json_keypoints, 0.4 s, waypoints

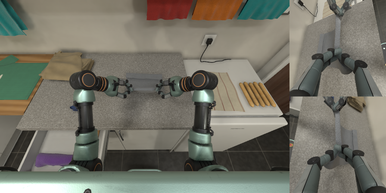R 511 -71 312, 37 60 -71, 88 0 47, 0, tips 0 -7 145, 12 -1 145, -12 8 146. L 511 76 313, 37 -60 -71, -89 0 -46, 0, tips 0 5 145, 12 2 144, -12 -8 147. Base. Head 0 56. Camera 124 0 829, 56 0 -83, 0 -100 0
{"right": {"points": [466.6, -142.1, 397.0, 502.5, -70.7, 306.9, 520.2, -70.7, 316.2], "thumb": [0.0, -7.0, 145.4], "index": [11.5, -1.3, 144.6], "middle": [-11.5, 8.1, 146.2]}, "left": {"points": [466.5, 147.9, 398.1, 502.2, 76.2, 308.2, 520.0, 76.2, 317.5], "thumb": [0.0, 5.4, 145.3], "index": [11.5, 2.4, 144.3], "middle": [-11.5, -7.9, 146.6]}, "base": [0.0, 0.0, 0.000], "head": [0.000, 0.980]}

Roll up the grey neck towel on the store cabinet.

{"right": {"points": [452.1, -145.1, 419.0, 492.4, -70.6, 333.5, 509.5, -70.6, 343.9], "thumb": [0.0, 9.3, 136.5], "index": [11.5, -8.3, 140.5], "middle": [-11.5, -4.0, 140.9]}, "left": {"points": [451.8, 150.6, 420.5, 492.0, 76.4, 334.5, 509.1, 76.3, 344.9], "thumb": [0.0, -10.3, 136.7], "index": [11.5, 8.8, 140.9], "middle": [-11.5, 6.0, 140.8]}, "base": [0.1, 0.0, 0.000]}
